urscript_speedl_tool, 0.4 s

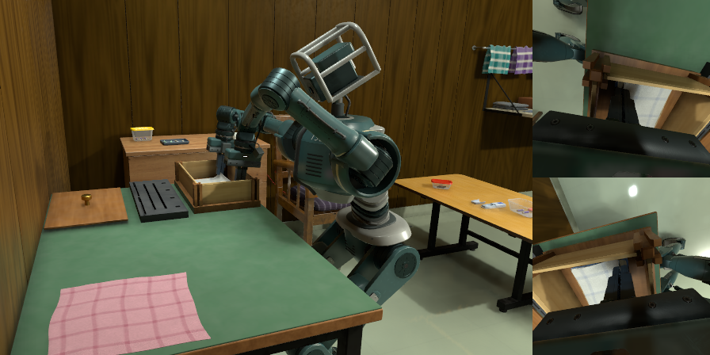R -163 404 1563, -12 99 -5, 92 13 36, 2. L -81 404 1361, -13 99 -5, -93 -14 -35, 2. Base. Camera 458, 0 26 97, 100 -2 0

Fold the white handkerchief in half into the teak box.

speedl(in_tool([0.000, 0.000, 0.000, 0.00, 0.00, 0.00]), a=5) # right
rq_move(214) # right
speedl(in_tool([0.001, -0.001, 0.000, 0.00, 0.00, 0.00]), a=5) # left
rq_move(214) # left
set_base([0.000, 0.000, 0.000])
